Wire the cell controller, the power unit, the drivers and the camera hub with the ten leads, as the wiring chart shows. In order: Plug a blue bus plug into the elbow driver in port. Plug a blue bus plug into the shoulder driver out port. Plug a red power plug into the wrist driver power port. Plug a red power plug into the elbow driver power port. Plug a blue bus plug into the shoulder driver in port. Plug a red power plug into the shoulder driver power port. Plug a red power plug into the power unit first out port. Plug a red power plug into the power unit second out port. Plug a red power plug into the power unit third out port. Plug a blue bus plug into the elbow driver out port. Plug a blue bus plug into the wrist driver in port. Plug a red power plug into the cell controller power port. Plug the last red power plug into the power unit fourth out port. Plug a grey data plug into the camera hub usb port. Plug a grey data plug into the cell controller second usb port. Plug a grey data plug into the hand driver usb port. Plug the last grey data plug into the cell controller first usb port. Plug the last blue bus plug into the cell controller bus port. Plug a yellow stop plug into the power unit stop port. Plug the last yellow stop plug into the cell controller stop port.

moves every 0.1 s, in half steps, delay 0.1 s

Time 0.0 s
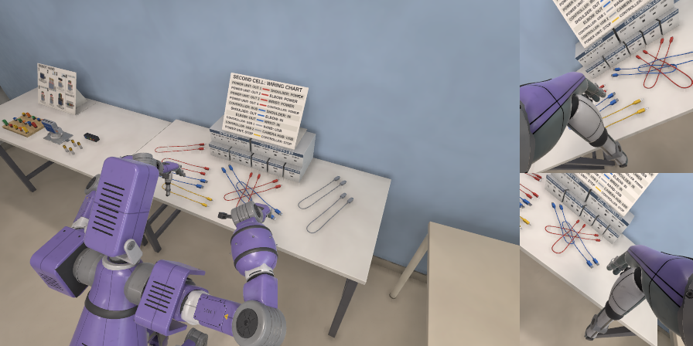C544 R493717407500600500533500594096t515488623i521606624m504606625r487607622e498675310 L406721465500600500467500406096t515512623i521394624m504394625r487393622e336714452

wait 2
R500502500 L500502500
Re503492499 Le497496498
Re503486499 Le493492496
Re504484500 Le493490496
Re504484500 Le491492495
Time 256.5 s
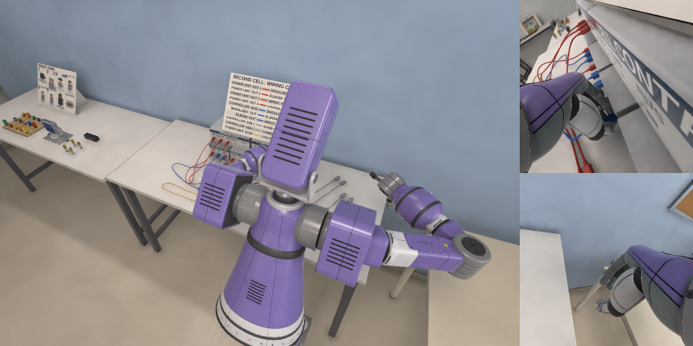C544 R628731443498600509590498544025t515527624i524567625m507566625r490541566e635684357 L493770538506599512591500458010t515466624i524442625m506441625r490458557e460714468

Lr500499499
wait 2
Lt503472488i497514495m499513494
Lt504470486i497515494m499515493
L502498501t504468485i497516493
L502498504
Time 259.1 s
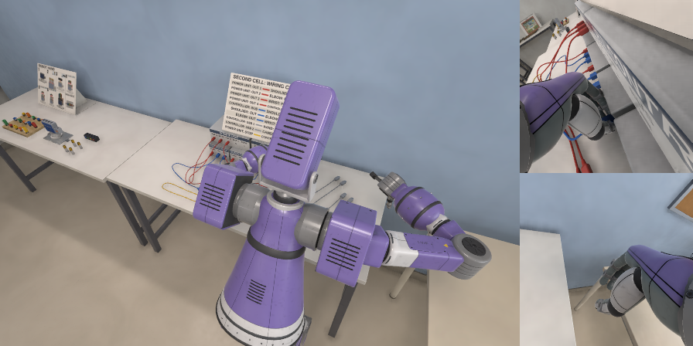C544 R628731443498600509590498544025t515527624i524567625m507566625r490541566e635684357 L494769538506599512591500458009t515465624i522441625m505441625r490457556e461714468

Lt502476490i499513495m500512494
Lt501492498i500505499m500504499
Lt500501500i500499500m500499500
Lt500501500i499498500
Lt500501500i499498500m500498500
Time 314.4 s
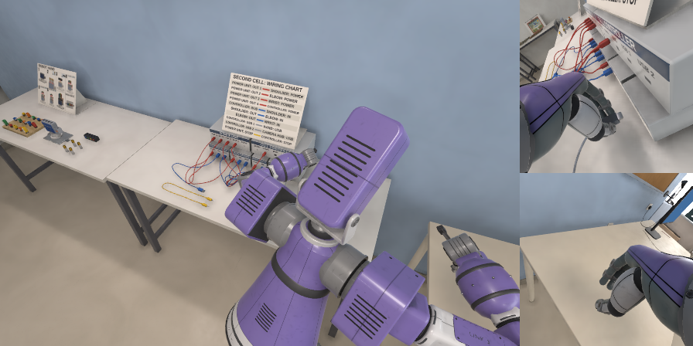C544 R661731374501600509599498510025t515527624i524567625m507566625r490541566e638683290 L529761516505599511591500458012t515468624i523441625m507441624r490458556e489712456

L506518513
L503528507
L499530502
L500526500
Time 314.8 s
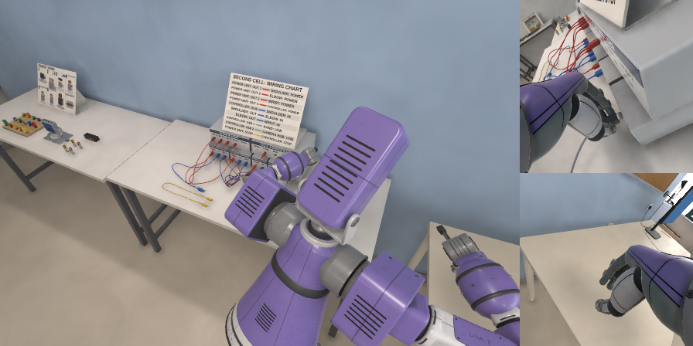C544 R661731374501600509599498510025t515527624i524567625m507566625r490541566e638683290 L530766519506599511591499458012t515468624i523441625m507441624r490458556e492714456

L500518500
L501508503
L503502507
L504500509
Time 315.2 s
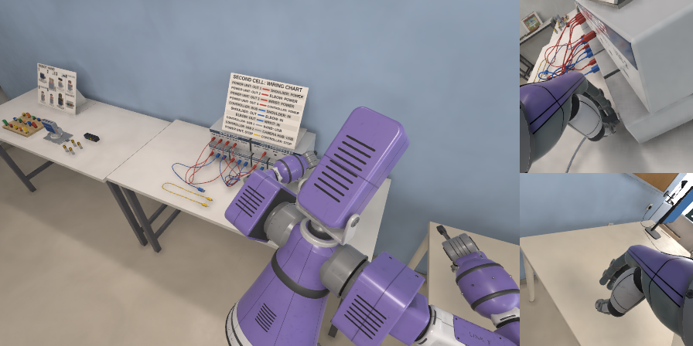C544 R661731374501600509599498510025t515527624i524567625m507566625r490541566e638683290 L530769519506599511591499458012t515468624i523441625m507441624r490458556e493715455

L503500507
hold
hold
Lt503472488i498514494m499513494r500499500
L503500502t504470487i498515494m498514493
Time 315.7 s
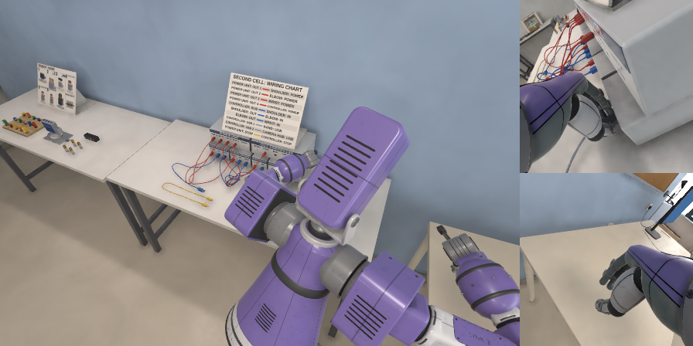C544 R661731374501600509599498510025t515527624i524567625m507566625r490541566e638683290 L531769520506599511591499458012t514468624i523441625m507441625r490458556e493714455

L504500505t504468486i497516494m498516493
L507498509501500498500
L510498511
L512498512t506469487m501515493
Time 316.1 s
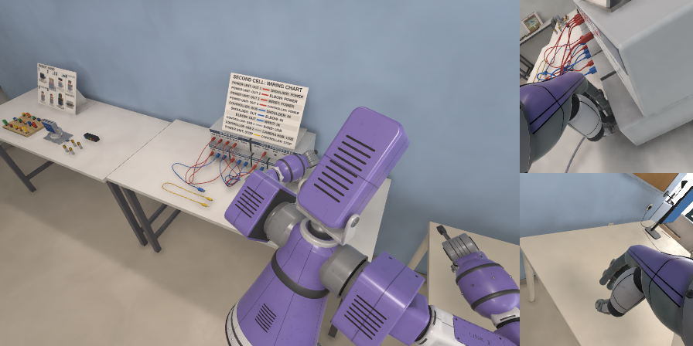C544 R661731373501600509599498510025t515527624i524567625m507566625r490541566e638683290 L531769521506599511591499458011t512467624i522442625m504441625r490457556e495714456

L512498512t507471488
L513500510
L515500509t508473489i499515494m500514493
L516498507
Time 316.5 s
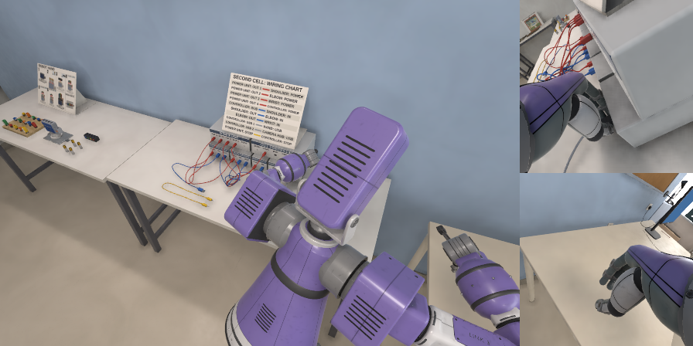C544 R661731373501600510599498510025t515527624i524567625m507566625r490541566e638683290 L531769521505599511591500458011t511467624i522442625m506441625r490457556e496714456

L516500507t507475490i499514494
L516500505m499513494
L516498505
hold
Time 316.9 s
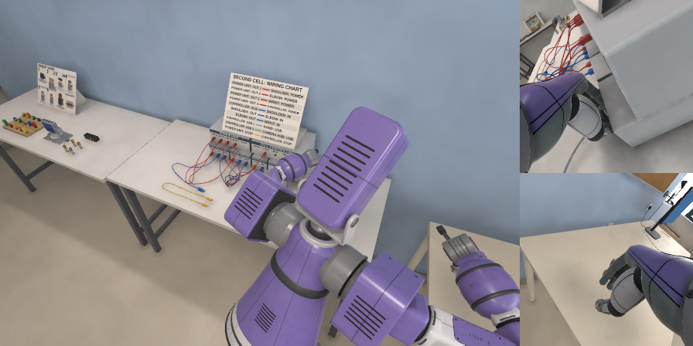C544 R661731373501600510599498510025t515527624i524567625m507566625r490541566e638683290 L532769522505599511591500459011t513467624i523441625m506441625r490457556e497714456

hold
L508500502t506474489i498516494m500514493
L500500500
L497500498
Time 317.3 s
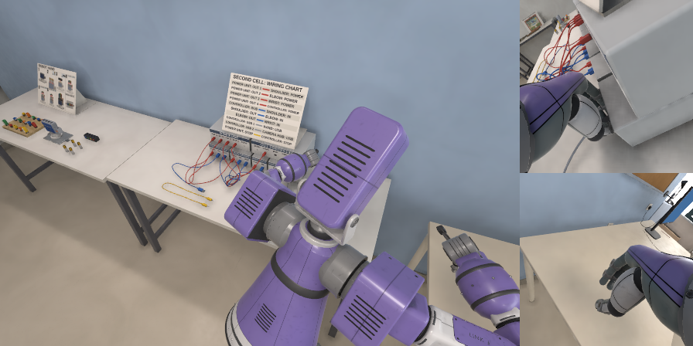C544 R661731373501600510599498510025t515527624i524567625m507566625r490541566e638683290 L532769521506599511591499458011t514467624i523441625m506441625r490457556e496714456

L498500496
hold
hold
hold
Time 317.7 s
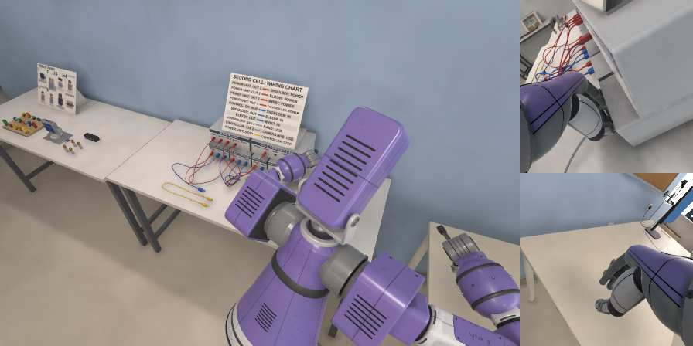C544 R662731374501600509599498510025t515527624i524567625m507566625r490541566e638683290 L531769521507599512591499458011t515467624i523441625m507441625r490457556e495714455

Lt502486496i499508497m499507497
Lt499500500i500501500m500501500
Lt500501500i500499500m500499500
Lt500501500i500498500m500498500
Lt500501500i500498500m500498500
Lt500502500i500497500m500497500
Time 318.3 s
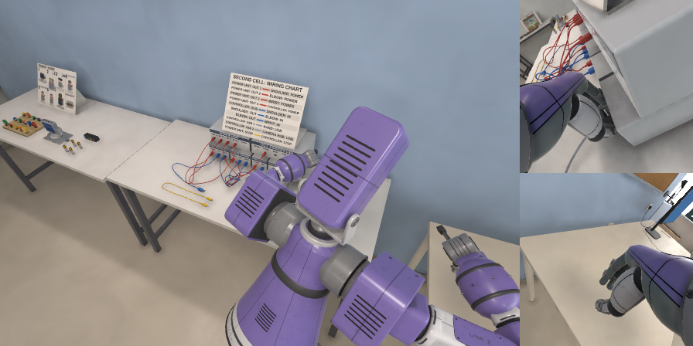C544 R661731374501600509599498510025t515527624i524567625m507566625r490541566e638683290 L531769521507599511591499458016t515470624i523439626m507439625r490457556e495714455

Lt500506500i500493500m500494500r500502504
Lt500505500i500494500m500494500r500501505
Lt500503500r500501505
Lr500501506
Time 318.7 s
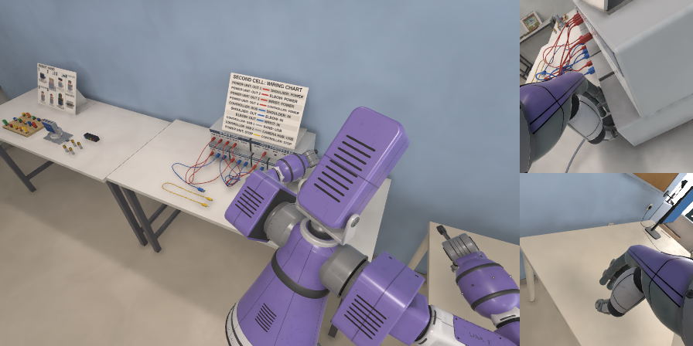C544 R661731374501600509599498510025t515527624i524567625m507566625r490541566e638683290 L531769521507599511591499458027t515475624i523432626m507433625r490458560e494714455

L499490495e491492504
L495474481500502500500m499500500r500501504
L508456463500510500500
L532444447499518502500
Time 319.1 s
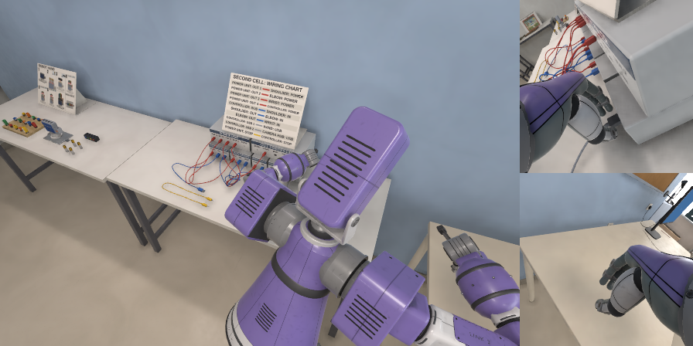C544 R661731374501600509599498510025t515527624i524567625m507566625r490541566e638683290 L532764517507599512589499455028t515475624i523432626m506432625r490460566e490713456

L560446443499522502500
L582460449498520503500
L598476456498520503500
L602488465499520502500e573502502
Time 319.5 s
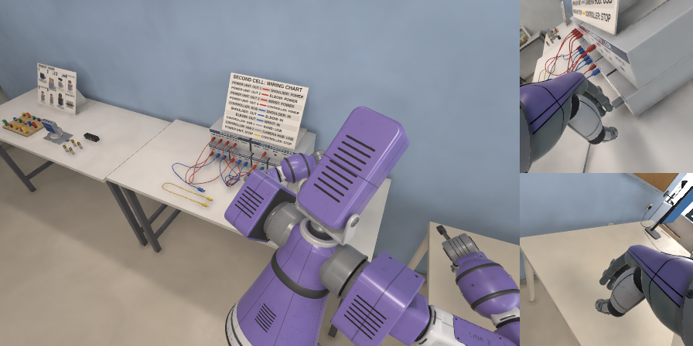C544 R661731374501600509599498510025t515527624i524567625m507566625r490541566e638683290 L547755506507599510582501442028t515475624i523432626m506432625r490460566e497714456

L606496470500520500500e577498499
L603502475500518500500
L607508477499518502500
L607512480499522502500
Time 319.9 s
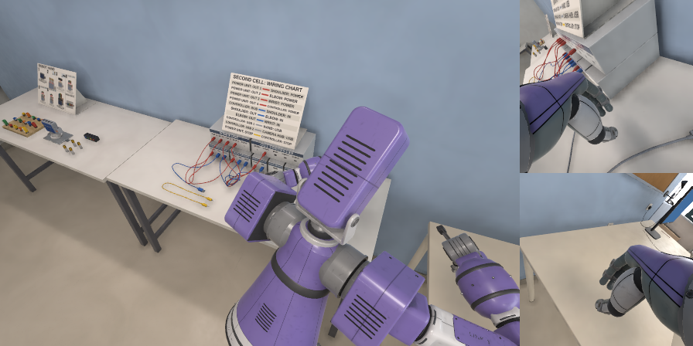C544 R661731374501600509599498510025t515527624i524567625m507566625r490541566e638683290 L570756500507599509573501432028t515475624i523432626m506432625r490460566e514714454

L595514485502522501500
L567516489502520501500
L539512493500514500500
L515506498501508498500
